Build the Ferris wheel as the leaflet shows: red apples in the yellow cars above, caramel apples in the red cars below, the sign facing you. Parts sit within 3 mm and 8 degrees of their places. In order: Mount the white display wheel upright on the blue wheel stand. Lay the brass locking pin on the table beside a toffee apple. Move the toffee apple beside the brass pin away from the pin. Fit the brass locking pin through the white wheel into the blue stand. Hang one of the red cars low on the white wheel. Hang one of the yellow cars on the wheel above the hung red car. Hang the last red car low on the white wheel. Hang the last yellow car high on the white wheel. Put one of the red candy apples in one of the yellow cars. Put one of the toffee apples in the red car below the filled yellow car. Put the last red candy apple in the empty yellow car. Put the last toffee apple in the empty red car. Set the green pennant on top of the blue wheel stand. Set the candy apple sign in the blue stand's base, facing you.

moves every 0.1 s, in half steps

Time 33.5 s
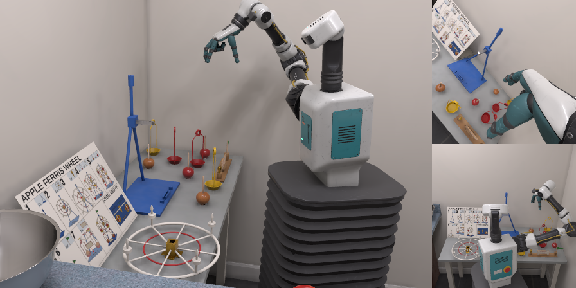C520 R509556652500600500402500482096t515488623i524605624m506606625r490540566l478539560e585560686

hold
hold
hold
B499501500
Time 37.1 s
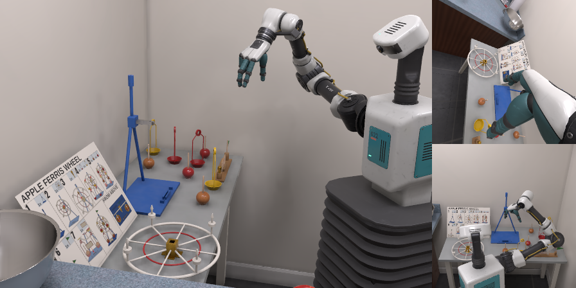C520 R535566600494599510439504421096t515488623i524605624m506606625r490540566l478539560e596569653

R482530458506430511500e440548484
R480532455504430513500e446542483
R481532453501430516500e451542480
R483532452498428518500e453544478
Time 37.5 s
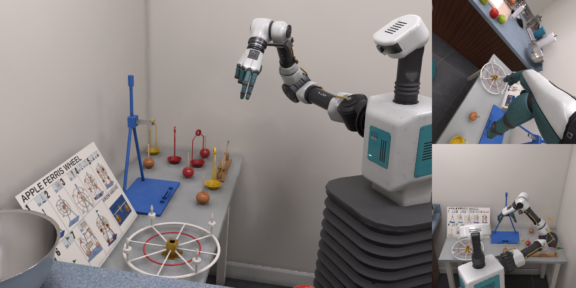C520 R530574591480598506486503401096t515488623i524605624m506606625r490540566l478539560e584580649

R487528453496432520500
R487524451494436519500
R491522451492442519500
R493520454490446518500
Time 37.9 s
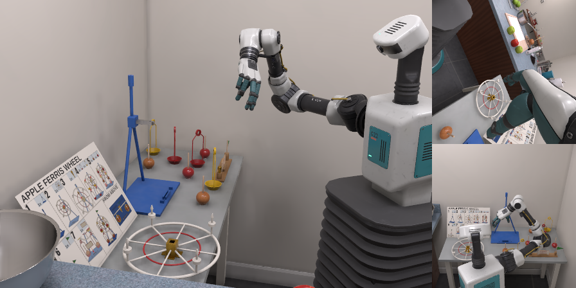C520 R527580580467594489532501405096t515488623i524605624m506606625r490540566l478539560e574589643

R496516460490452518500
R497512463491460516500
R500508469491468513500
R501506476492476511500
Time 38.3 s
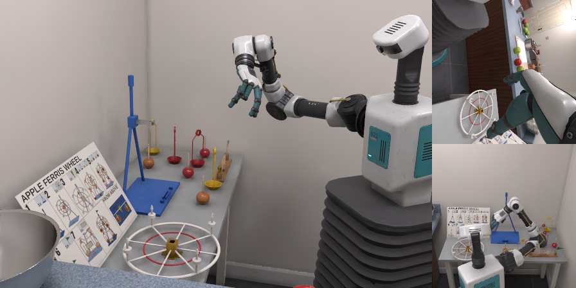C520 R526584572463589472559500419096t515488623i524605624m506606625r490540566l478539560e569595639

R501502484495484507500
hold
R503496496
R502496498500500500500
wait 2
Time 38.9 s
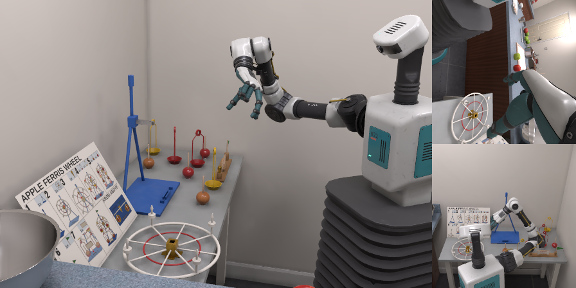C520 R526584570462587467565500424096t515488623i524605624m506606625r490540566l478539560e568596638

hold
hold
R505494497
R505492495
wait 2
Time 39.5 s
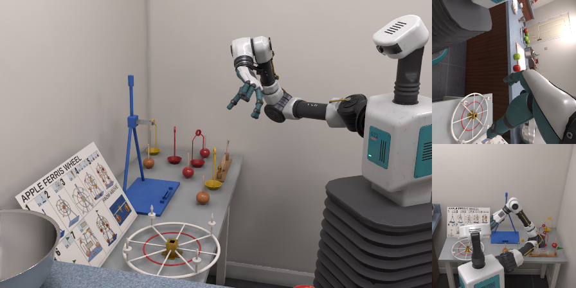C520 R526584570462587467565500424096t515488623i524605624m506606625r490540566l478539560e567596637

hold
R489516484501510496500t500508501i500489501m500492500
R474538466500520492500t500512501i500485501m500488500
R458562447498528487500t500514501i500487500m500488500
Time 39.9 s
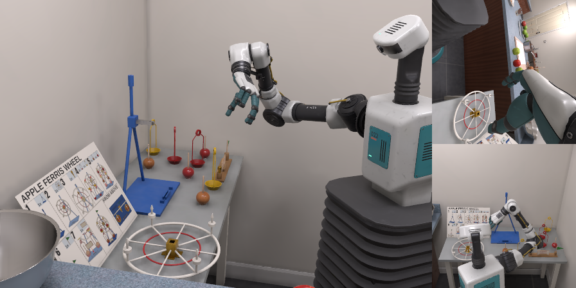C520 R522589566463588471557497418083t515497624i524593626m506597625r490540566l478539560e566600635

R447574436497532485500t500512500i500489500m500488500
R440582431497534483500t500513500i500488500m500488500
R438584433497534483500t500513500i500489500m500488500
R436584434499534485500t500505500i500495500m500490500
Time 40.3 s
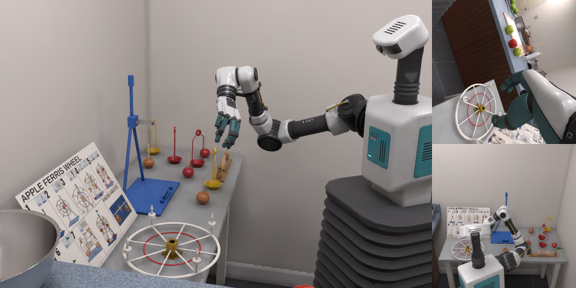C520 R509608552468592477535489407054t515512624i524579625m506583625r490540566l478539560e559619617

R433584436499532485500t500504500i500497500m500495500
R433586436499532484500t500499500i500499500m501500500
R433586436502530482500t500507499i500495499m500498499r500500499l501500499
R433584436504528482500t500502500i500499500m500498500l501500500
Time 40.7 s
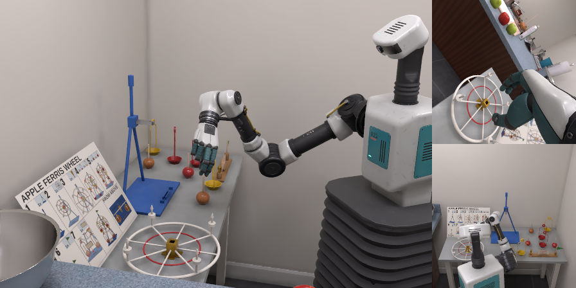C520 R495626539476596483513486402047t515516624i524576625m506579625r490540566l479539559e557634591

R433584436506526481500t500507500i500497500m500495500l500500499
R436586432508526479500t500499500i500502500m500499500l500500501
R441586429510524480500t500499500
R447584426514522482500i500502500m500502500
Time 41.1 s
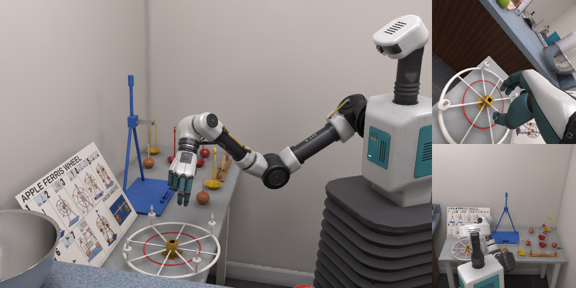C520 R482645526490599492493491401046t515516624i524577625m506577625r490540566l479539560e556634568

R455580428514520482500
R469566441513516486500
R481550462510514490500
R491524482
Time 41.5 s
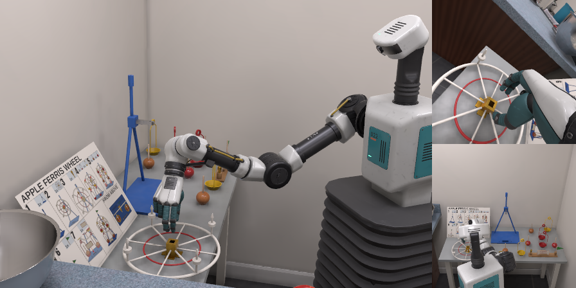C520 R476659516500600500482500402047t515516624i524578625m506578625r490540566l479539560e554628554

R499506494
hold
hold
hold
R502520498
